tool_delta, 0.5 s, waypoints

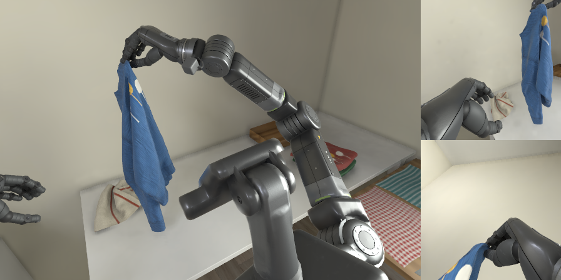R -208 123 600, -84 50 20, -48 -87 11, 0, tips 14 36 125, 21 51 126, 3 51 128, -13 47 121, -28 49 110. L -391 359 366, 42 80 44, 33 31 -89, 50, tips 14 -14 125, 21 -79 126, 4 -80 126, -12 -80 122, -28 -82 109. Base. Camera 675, -2 51 86, 100 5 0

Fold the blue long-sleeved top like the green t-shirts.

R497492501503519488501t506541479i498478489m503485491r500500500l500500500 L519458487498526485501t500500500i500500500m500500500r500500500l500500500 B500500500
